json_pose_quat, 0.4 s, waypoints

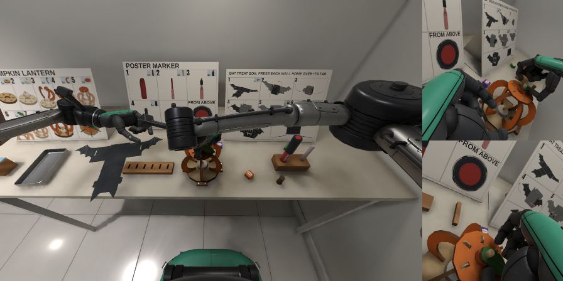R 439 25 132, 7 -3 -100, 94 -34 8, 21, tips 17 22 107, 17 72 108, 6 44 75, -10 40 66, -21 39 60. L 461 218 163, -58 -70 -41, -77 64 -2, 18, tips 15 -24 125, 16 -70 126, 6 -43 74, -10 -40 66, -21 -39 60. Base. Head 0 40. Camera 143 0 485, 68 0 -74, 0 -100 0
{"right": {"position": [0.439, 0.025, 0.132], "rotation": [0.033, 0.817, 0.575, 0.019], "gripper": 0.021, "thumb": [0.017, 0.022, 0.107], "index": [0.017, 0.072, 0.108], "middle": [0.006, 0.044, 0.075], "ring": [-0.010, 0.040, 0.066], "little": [-0.021, 0.039, 0.060]}, "left": {"position": [0.461, 0.218, 0.163], "rotation": [0.488, 0.353, -0.762, 0.236], "gripper": 0.018, "thumb": [0.015, -0.024, 0.125], "index": [0.016, -0.070, 0.126], "middle": [0.006, -0.043, 0.074], "ring": [-0.010, -0.040, 0.066], "little": [-0.021, -0.039, 0.060]}, "base": [0.000, 0.000, 0.000], "head": [0.000, 0.693]}

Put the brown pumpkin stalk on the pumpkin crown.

{"right": {"position": [0.444, 0.006, 0.167], "rotation": [-0.053, 0.739, 0.666, 0.088], "thumb": [0.017, 0.022, 0.106], "middle": [0.006, 0.044, 0.074], "little": [-0.021, 0.039, 0.059]}, "left": {"position": [0.448, 0.166, 0.174], "rotation": [0.455, 0.402, -0.755, 0.247], "index": [0.015, -0.070, 0.126], "middle": [0.007, -0.043, 0.075]}, "head": [0.002, 0.692]}
